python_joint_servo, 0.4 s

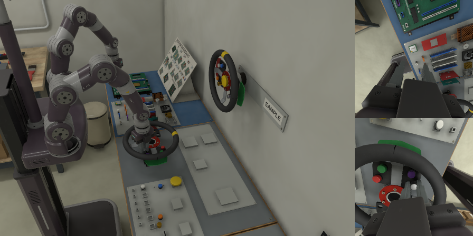R joints -7 17 37 102 1 23 74, 395 -149 963, 0 1 -100, -93 -38 0, 18. L joints 37 13 17 112 0 37 23, 335 392 1063, 1 0 -100, 87 -50 0, 46. Torso joints 785. Base. Camera 247 -1178 1951, 23 76 -61, 96 -28 2
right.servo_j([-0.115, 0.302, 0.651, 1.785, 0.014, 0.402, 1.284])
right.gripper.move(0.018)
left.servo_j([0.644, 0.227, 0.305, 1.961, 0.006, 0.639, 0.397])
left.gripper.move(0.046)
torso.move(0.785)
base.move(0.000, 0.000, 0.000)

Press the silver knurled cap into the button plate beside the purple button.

right.servo_j([-0.116, 0.296, 0.647, 1.788, 0.008, 0.406, 1.291])
right.gripper.move(0.000)
left.servo_j([0.645, 0.227, 0.307, 1.963, 0.006, 0.635, 0.396])
torso.move(0.786)
